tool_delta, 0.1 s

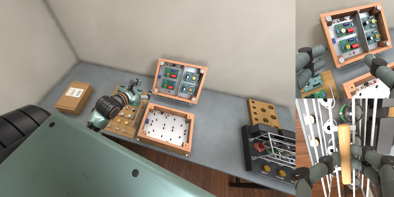R 757 578 103, 3 100 6, 30 -6 95, 11, tips 0 -14 145, 12 15 147, -12 15 147. L -16 488 401, 57 38 73, 76 10 -64, 59, tips 0 39 146, 12 -37 147, -12 -37 147. Base. Camera 1609, 0 83 56, 100 0 0

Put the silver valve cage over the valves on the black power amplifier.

R501499501500500500504t500498499i500502499m500502499 L500500500500500500501t500500501i500500500m500500500 B500500500
